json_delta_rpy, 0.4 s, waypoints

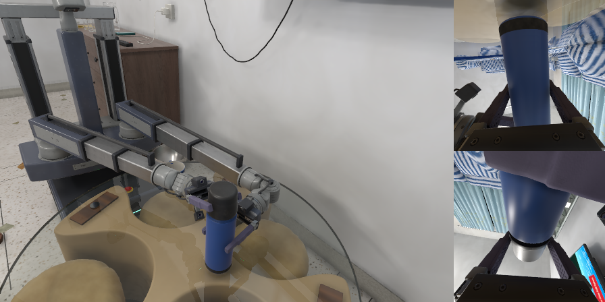R 896 64 681, 91 -9 42, 10 100 0, 71. L 895 54 557, 14 -98 -11, 99 14 0, 72. Camera 1248 -248 1097, -65 57 -51, 63 77 6

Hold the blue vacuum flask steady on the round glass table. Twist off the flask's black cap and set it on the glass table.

{"right": {"position": {"x": 0.4, "y": 0.8, "z": 0.6}, "rotation": {"roll": -0.1, "pitch": -0.2, "yaw": 10.0}, "grip": 0.76}, "left": {"position": {"x": 0.0, "y": -0.1, "z": 0.7}, "rotation": {"roll": -0.2, "pitch": -0.1, "yaw": -0.1}, "grip": 0.80}}
